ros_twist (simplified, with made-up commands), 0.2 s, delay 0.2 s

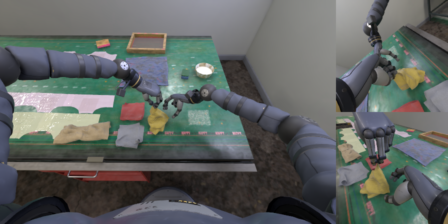R 531 -9 917, -35 45 -82, 80 60 -1, 52, tips 15 14 124, 24 80 125, 6 80 125, -10 40 66, -21 39 59. L 525 66 980, -5 -6 -100, 2 100 -6, 0, tips 15 -47 121, 24 -52 124, 6 -50 124, -10 -43 56, -22 -42 51. Base. Head 0 55. Camera 122 0 1498, 57 0 -82, 0 -100 0

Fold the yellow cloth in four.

right_twist: {linear: {x: -0.033, y: 0.040, z: -0.070}, angular: {x: 0.00, y: 0.00, z: 0.00}}
right_gripper: {position: 0.052}
right_thumb: {thumb_x: 0.000, thumb_y: 0.000, thumb_z: 0.000}
right_index: {index_x: 0.000, index_y: 0.000, index_z: 0.000}
right_middle: {middle_x: 0.000, middle_y: 0.000, middle_z: 0.000}
right_ring: {ring_x: 0.000, ring_y: 0.000, ring_z: 0.000}
right_little: {little_x: 0.000, little_y: 0.000, little_z: 0.000}
left_twist: {linear: {x: 0.000, y: 0.000, z: 0.000}, angular: {x: 0.00, y: 0.00, z: 0.00}}
left_gripper: {position: 0.000}
left_thumb: {thumb_x: 0.000, thumb_y: 0.000, thumb_z: 0.000}
left_index: {index_x: 0.000, index_y: 0.000, index_z: 0.000}
left_middle: {middle_x: 0.000, middle_y: 0.000, middle_z: 0.000}
left_ring: {ring_x: 0.000, ring_y: 0.000, ring_z: 0.000}
left_little: {little_x: 0.000, little_y: 0.000, little_z: 0.000}
cmd_vel: {linear: {x: 0.000, y: 0.000}, angular: {z: 0.00}}
head: {pan: 0.00, tilt: 0.00}
